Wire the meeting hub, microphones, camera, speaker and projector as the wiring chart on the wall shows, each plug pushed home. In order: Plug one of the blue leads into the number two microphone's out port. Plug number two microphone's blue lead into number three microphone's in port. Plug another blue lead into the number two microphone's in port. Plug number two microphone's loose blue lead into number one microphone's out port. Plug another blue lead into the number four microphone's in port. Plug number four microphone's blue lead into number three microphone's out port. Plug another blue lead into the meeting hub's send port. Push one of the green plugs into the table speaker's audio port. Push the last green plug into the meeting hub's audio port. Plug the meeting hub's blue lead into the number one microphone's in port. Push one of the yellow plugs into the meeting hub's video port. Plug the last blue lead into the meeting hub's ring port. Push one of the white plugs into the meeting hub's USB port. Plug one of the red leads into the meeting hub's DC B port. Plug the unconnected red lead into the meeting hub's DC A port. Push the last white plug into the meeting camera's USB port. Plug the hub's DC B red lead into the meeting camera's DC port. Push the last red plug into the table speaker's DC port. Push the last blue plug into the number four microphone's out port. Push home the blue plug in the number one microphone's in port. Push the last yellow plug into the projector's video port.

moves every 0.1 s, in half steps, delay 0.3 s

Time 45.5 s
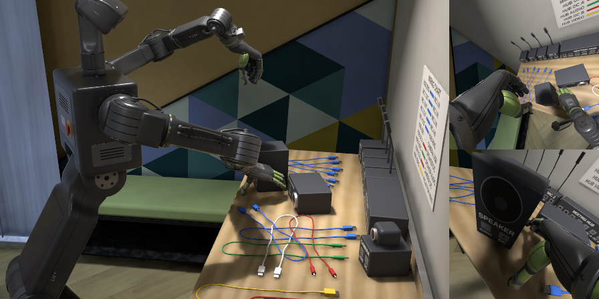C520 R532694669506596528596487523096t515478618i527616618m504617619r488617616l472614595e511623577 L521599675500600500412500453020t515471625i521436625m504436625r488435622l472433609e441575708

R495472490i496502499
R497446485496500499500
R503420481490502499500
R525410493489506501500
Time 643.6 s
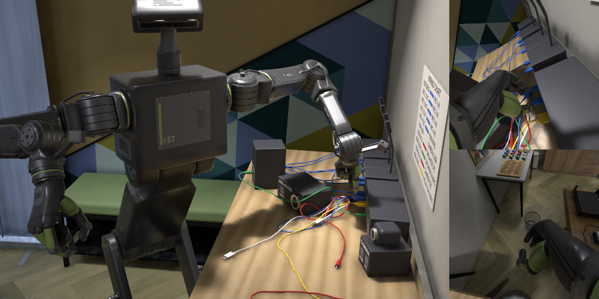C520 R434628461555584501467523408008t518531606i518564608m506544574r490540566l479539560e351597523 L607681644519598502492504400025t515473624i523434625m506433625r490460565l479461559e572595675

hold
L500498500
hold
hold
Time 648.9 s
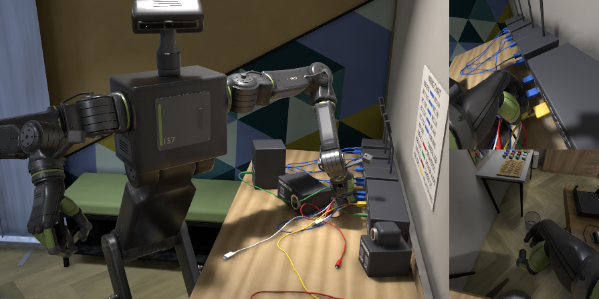C520 R434628461555584501467523408008t518531606i518564608m506544574r490540566l479539560e351597523 L607694644532594494480501402000t518464606i519446608m506456573r490460566l478461559e575597672

Lm500500497
L501498498t500496498i501505498m500500497r500500497l500500498
L505498497500496500500t501495498i501505497m500500497l500500498
L508498497500492500500m500500497r500499497l500500498
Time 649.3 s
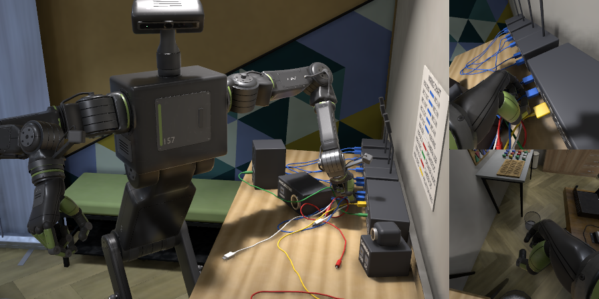C520 R434628461555584501467523408008t518531606i518564608m506544574r490540566l479539560e351597523 L607694644532594494480501402000t518464606i519447608m506456569r490460562l479461555e575597672

L512498495500492500500t501493497i501507496m500500497l500499498
L515496495500492500500t501492496i501508495m500500497r500499498
L515496495t502491496i502509495m500499498r500499498l500499499
L515498495t502490495i502510494l500499499
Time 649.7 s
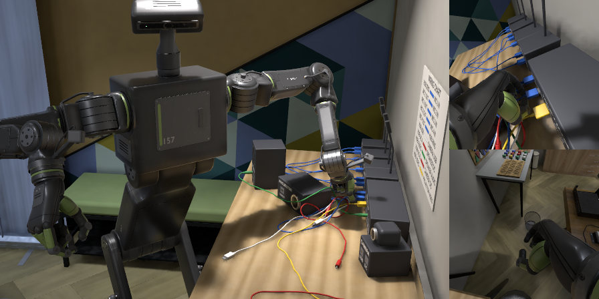C520 R434628461555584501467523408008t518531606i518564608m506544574r490540566l479539560e351597523 L607694644532595496483501401000t517464606i519447608m506456566r490460559l479461553e575597671

Lt502489494i502511493m500499499r500499499
Lt502488494i502512493r499499499l500499499
Lr499498499
hold
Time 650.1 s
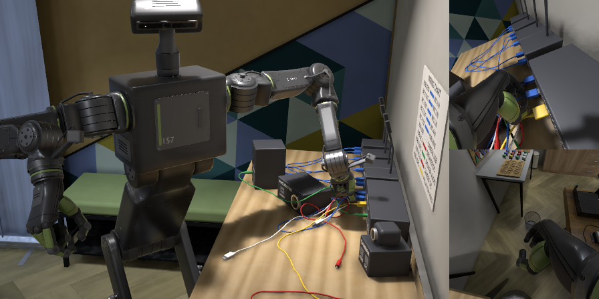C520 R434628461555584501467523408008t518531606i518564608m506544574r490540566l479539560e351597523 L607694644532595497486501401000t517463606i519447608m506455563r490459557l478459551e576597670

L517498493498500499500t502486492i502514491
L519498493498496499500t503483490i503517488
L521496491500492497500t503483489
L522496490500492497500
L525498490498492499500i504518488
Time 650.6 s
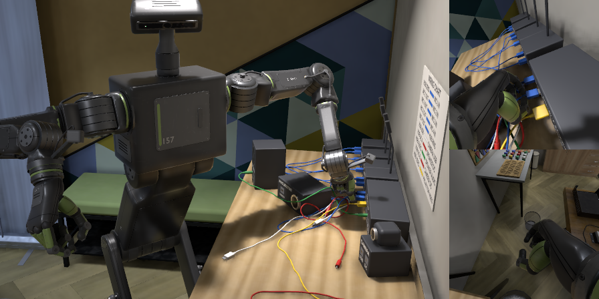C520 R434628461555584501467523408008t518531606i518564608m506544574r490540566l479539560e351597523 L607694644532595497487501401000t517462606i520447608m506455563r490457556l478458551e576597670

hold
hold
hold
hold
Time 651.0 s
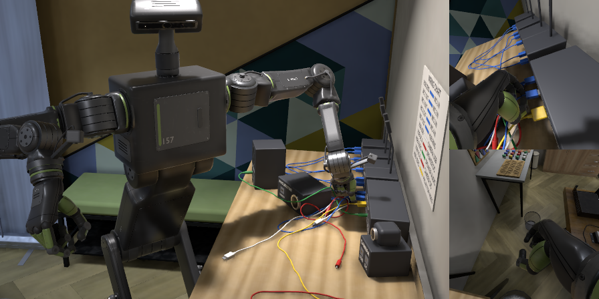C520 R434628461555584501467523408008t518531606i518564608m506544574r490540566l479539560e352597523 L608694644532595499493502400000t516461605i519446608m506455563r490457556l478458551e577598669

hold
L523496488498500499500t505481487i505520485
L523496486i505521485
L524496484500498497500t505480487
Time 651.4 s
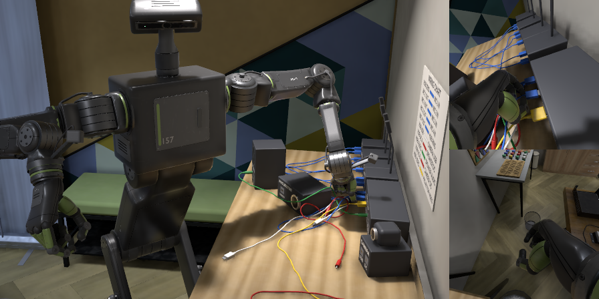C520 R434628461555584501467523408008t518531606i518564608m506544574r490540566l479539560e352597523 L608694644532595500494502400000t516461605i519446608m506455563r490457556l478458551e577598669

L524496484i505521484
hold
Lt505480486i505522483
hold
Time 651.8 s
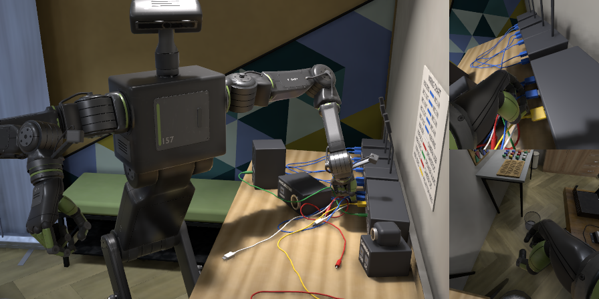C520 R434628462555584501467523408008t518531606i518564608m506544574r490540566l479539560e352597523 L608694643532595501496502400000t516460605i519446608m506455563r490457556l478458551e578598668

L519496487
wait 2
L522496487
hold
L523496486
L524496484
hold
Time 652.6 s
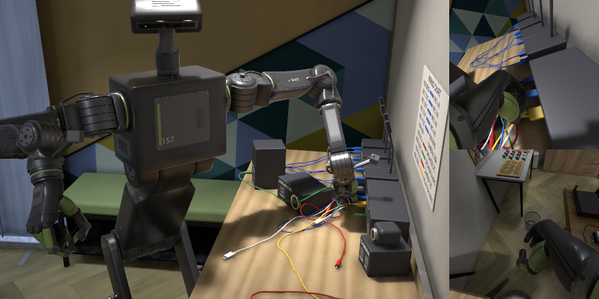C520 R434628461555584501467523408008t518531606i518564608m506544574r490540566l479539560e352597523 L608694643532595501496502400000t516460605i519446608m506455563r490457556l478458551e578598667

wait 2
L516498490498508499500t505482488i505520485m500500501r500500501l500500501
L510498495498516499500t503492494i502510492m500500502r500501502l500500503
L504498498498520499500t502504499i500497498m500500506r500502505l500501505
L499498502498518499500t501508501i499492499m500501507r500502508l501502504
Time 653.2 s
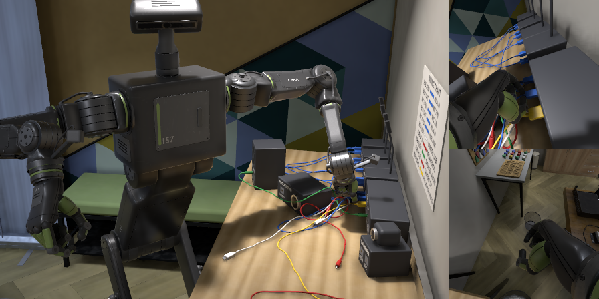C520 R434628461555584501467523408008t518531606i518564608m506544574r490540566l479539560e352597523 L609694643532595501495502400000t516460605i519446608m506455563r490457556l478458551e578598667

L499496502500514500500t500508501i498492500m500500506l501501503
L495498503500510500500t500508502i498493501m500500505r500501505
Lt500507502i499498501m500501504r500500502l500500502
Lt499506502
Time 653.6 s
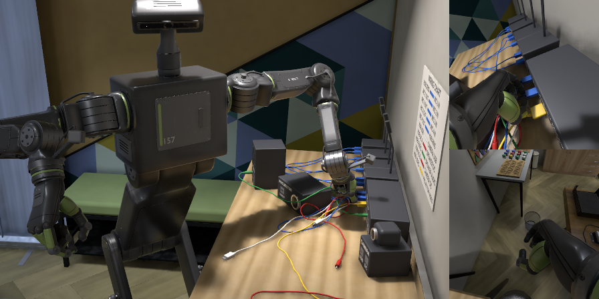C520 R434628461555584501467523408008t518531606i518564608m506544574r490540566l479539560e351597523 L608694643533594496483501401000t518464605i519441607m506456569r490459562l478460556e576597670

Lt499505502r500500501l500500502
Li500501500
Ll501500501
Ll501501501
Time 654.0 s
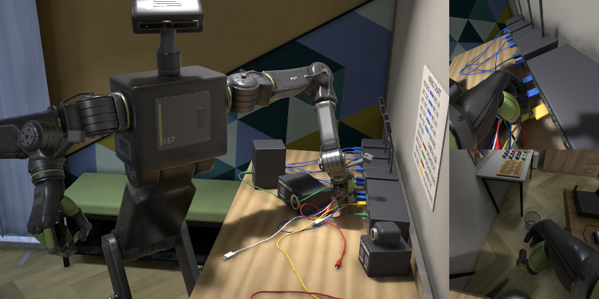C520 R434628461555584501467523408008t518531606i518564608m506544574r490540566l479539560e351597523 L608694643533594494480501402007t518469606i518437608m507457574r490459566l478460558e575597671

hold
Lt499502501
L498500499
L497490500
L497478500t499501500
L494470492t500499499
L489470480t500497499
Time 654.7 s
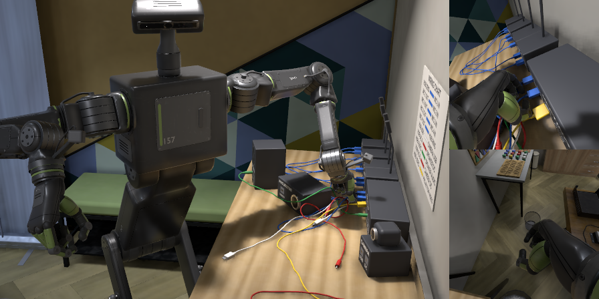C520 R434628461555584501467523408008t518531606i518564608m506544574r490540566l479539560e351597523 L607693643533594494480501402008t517470607i518438608m507457574r490460566l479461559e575596672

L488474477
L493480481
L496488489
hold
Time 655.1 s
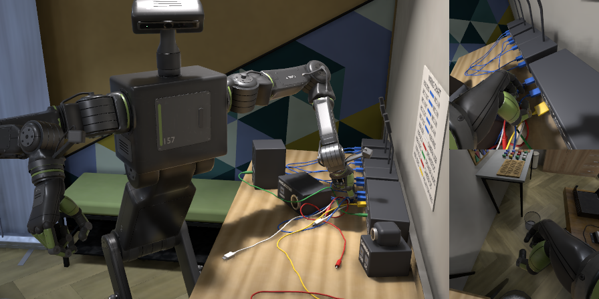C520 R434628461555584501467523408008t518531606i518564608m506544574r490540566l479539560e351597523 L606688641533594494480501402007t517469607i518438608m507457574r490460566l479461559e573596674

hold
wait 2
L501508487
L501518474502500501500
L501526472
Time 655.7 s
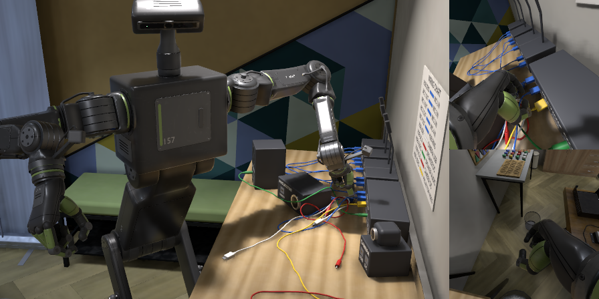C520 R434628461555584501467523408008t518531606i518564608m506544574r490540566l479539560e351597523 L605686639533594495480501402006t517468607i518438608m507457574r490460566l479461559e574596673

L500528476
L499526486
L500520494
L500512500
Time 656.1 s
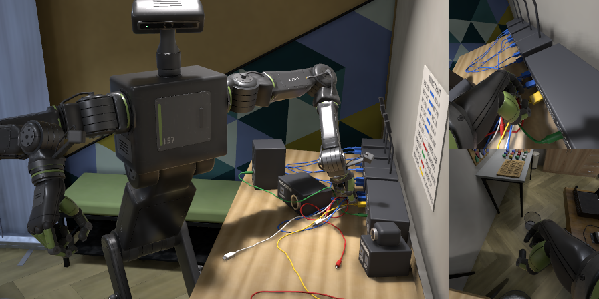C520 R434628461555584501467523408008t518531606i518564608m506544574r490540566l479539560e351597523 L605690634532595495480502402006t517468607i518438608m507457574r490460566l479461559e577598668

hold
hold
hold
L500500503t501496500i501505500
